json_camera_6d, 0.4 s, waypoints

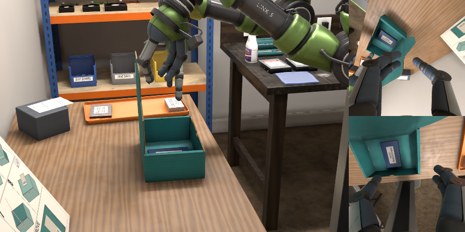R 5 -75 1293, -2 95 32, -10 -32 94, 111, tips 0 -65 145, 12 64 147, -12 63 147. L -34 -88 1027, -20 81 56, -74 25 -63, 24, tips 0 21 146, 12 -20 147, -12 -20 147. Base. Camera 596, -2 -92 -38
{"right": {"position": [0.005, -0.075, 1.293], "rotation": [-0.995, 0.015, -0.100, -0.100, -0.319, 0.943], "gripper": 0.111, "thumb": [0.000, -0.065, 0.145], "index": [0.012, 0.064, 0.147], "middle": [-0.012, 0.063, 0.147]}, "left": {"position": [-0.034, -0.088, 1.027], "rotation": [0.644, 0.538, -0.544, -0.738, 0.250, -0.626], "gripper": 0.024, "thumb": [0.000, 0.021, 0.146], "index": [0.012, -0.020, 0.147], "middle": [-0.012, -0.020, 0.147]}, "base": [0.000, 0.000, 0.000]}

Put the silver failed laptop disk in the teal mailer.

{"right": {"position": [-0.102, -0.178, 1.380], "rotation": [-0.995, -0.051, 0.091, 0.102, -0.285, 0.953], "gripper": 0.112, "thumb": [0.000, -0.065, 0.145], "index": [0.012, 0.064, 0.147], "middle": [-0.012, 0.064, 0.147]}, "left": {"position": [-0.038, -0.104, 1.008], "rotation": [0.445, 0.376, -0.813, -0.888, 0.064, -0.456], "gripper": 0.024, "thumb": [0.000, 0.021, 0.145], "index": [0.012, -0.020, 0.147], "middle": [-0.012, -0.020, 0.147]}, "base": [0.000, 0.000, 0.000]}
